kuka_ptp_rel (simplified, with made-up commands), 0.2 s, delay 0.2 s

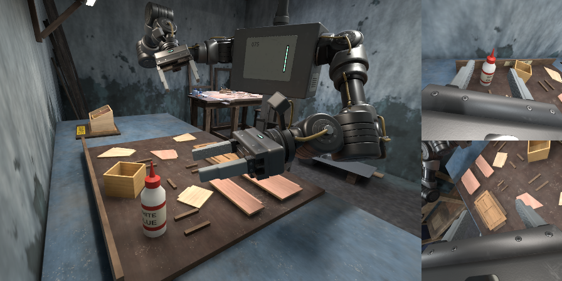R joints 80 38 -55 115 -78 2 -57, 524 -105 247, 20 64 -74, 71 -62 -33, 90. L joints 39 21 -13 78 -44 -13 -145, 752 183 142, 76 -62 -20, -63 -77 0, 66. Torso joints 757. Base. Camera 990 380 292, -75 -57 -33, -62 78 5

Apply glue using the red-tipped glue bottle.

R: PTP_REL {A1 0.01, A2 0.00, A3 0.02, A4 0.06, A5 -0.02, A6 -0.01, A7 0.06}
L: PTP_REL {A1 0.05, A2 -0.74, A3 -1.31, A4 -3.74, A5 1.92, A6 2.48, A7 -2.60}
